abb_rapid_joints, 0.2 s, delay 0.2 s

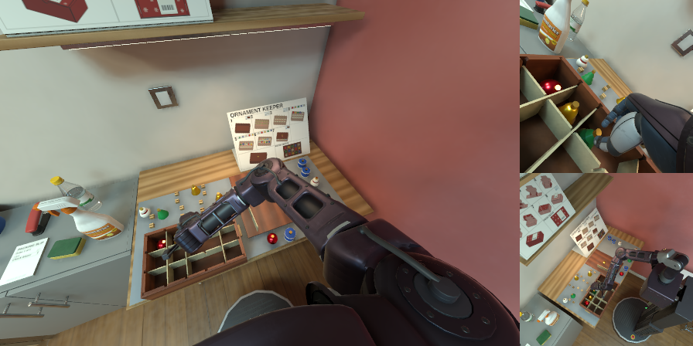R joints 68 1 -117 91 21 -70 106, 444 123 80, 8 1 -100, 97 21 8, 8, tips 13 24 104, 13 54 105, 6 36 62, -8 34 55, -18 33 50. Torso joints 827. Base. Head -20 50. Camera 124 -27 703, 60 -22 -77, -34 -94 0
MoveAbsJ [68.4,1.4,-117.1,90.8,20.6,-70.4,105.8], vmax, fine, tool0;
g_MoveTo 8.0;
Set_thumb [12.6,24.4,104.2];
Set_index [12.9,53.7,105.3];
Set_middle [5.6,36.3,62.3];
Set_ring [-8.1,33.6,55.4];
Set_little [-17.8,32.9,50.3];
Set_torso [826.6];
Set_base [0.0,0.0,0.0];
Set_head [-20.0,50.1];

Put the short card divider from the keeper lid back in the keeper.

MoveAbsJ [72.7,3.2,-113.8,97.6,24.5,-74.7,103.9], vmax, fine, tool0;
Set_thumb [12.6,24.3,104.2];
Set_index [12.8,53.5,105.3];
Set_middle [5.6,36.3,62.4];
Set_ring [-8.1,33.9,55.2];
Set_little [-17.2,32.7,49.9];
Set_base [0.1,0.0,0.0];
